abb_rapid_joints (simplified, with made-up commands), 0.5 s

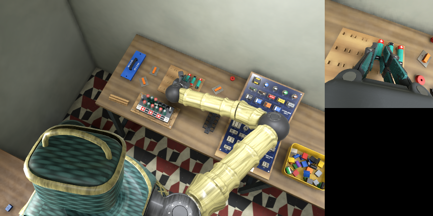R joints 76 32 67 108 20 73 107, 762 -66 839, 71 -8 -70, -12 -99 0, 17. Torso joints 785. Base. Camera 64 -168 2269, 33 11 -94, 34 -94 1
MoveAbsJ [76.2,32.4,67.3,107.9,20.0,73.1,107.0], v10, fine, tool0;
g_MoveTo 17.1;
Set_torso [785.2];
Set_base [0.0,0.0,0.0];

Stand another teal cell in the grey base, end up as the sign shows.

MoveAbsJ [78.8,32.1,70.7,107.4,35.1,74.3,103.6], v60, fine, tool0;
g_MoveTo 0.2;
